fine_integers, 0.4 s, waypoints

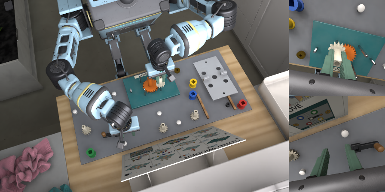R 663 -173 88, 0 0 -100, -13 -99 0, 35. L 482 33 121, 0 -1 -100, -1 -100 1, 14. Base. Camera 1017 -133 1062, -45 7 -89, 30 95 -8
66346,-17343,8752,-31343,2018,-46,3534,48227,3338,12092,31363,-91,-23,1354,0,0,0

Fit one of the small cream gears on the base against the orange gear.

66349,-17343,8751,-31343,2019,-45,3534,48228,3359,7492,31412,11,14,0,-35,-4,-1
